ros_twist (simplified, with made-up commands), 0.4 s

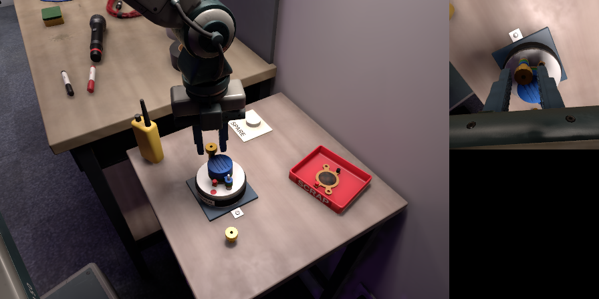R 520 -71 99, 0 0 -100, 84 -54 0, 29. Base. Camera 281 -396 511, 44 53 -73, 75 -66 -2

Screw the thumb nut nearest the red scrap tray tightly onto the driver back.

twist: {linear: {x: 0.001, y: 0.000, z: 0.001}, angular: {x: 0.00, y: 0.00, z: 2.06}}
gripper: {position: 0.029}
cmd_vel: {linear: {x: 0.000, y: 0.000}, angular: {z: 0.000}}
